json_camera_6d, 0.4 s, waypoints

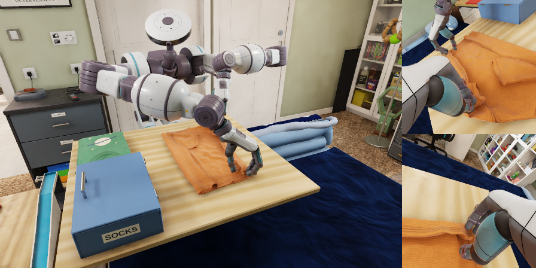R 144 122 880, 0 89 46, 99 6 -13, 34, tips 21 31 153, 30 85 154, 6 85 155. L 76 -85 1154, -9 86 50, -11 -50 86, 0, tips 19 -52 154, 29 -61 154, 6 -64 155. Base. Camera 1407, -2 -89 -46
{"right": {"position": [0.144, 0.122, 0.880], "rotation": [0.144, -0.453, 0.880, 0.990, 0.064, -0.129], "gripper": 0.034, "thumb": [0.021, 0.031, 0.153], "index": [0.030, 0.085, 0.154], "middle": [0.006, 0.085, 0.155]}, "left": {"position": [0.076, -0.085, 1.154], "rotation": [-0.989, -0.023, -0.144, -0.113, -0.504, 0.856], "gripper": 0.000, "thumb": [0.019, -0.052, 0.154], "index": [0.029, -0.061, 0.154], "middle": [0.006, -0.064, 0.155]}, "base": [0.000, 0.000, 0.000]}

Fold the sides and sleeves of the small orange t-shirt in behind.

{"right": {"position": [0.146, 0.123, 0.879], "rotation": [0.144, -0.453, 0.880, 0.990, 0.064, -0.129], "gripper": 0.023, "thumb": [0.021, 0.037, 0.153], "index": [0.030, 0.081, 0.154], "middle": [0.006, 0.080, 0.155]}, "left": {"position": [0.076, -0.085, 1.154], "rotation": [-0.989, -0.023, -0.143, -0.113, -0.504, 0.857], "gripper": 0.000, "thumb": [0.025, -0.083, 0.141], "index": [0.028, -0.042, 0.146], "middle": [0.007, -0.054, 0.149]}, "base": [0.000, 0.000, 0.000]}
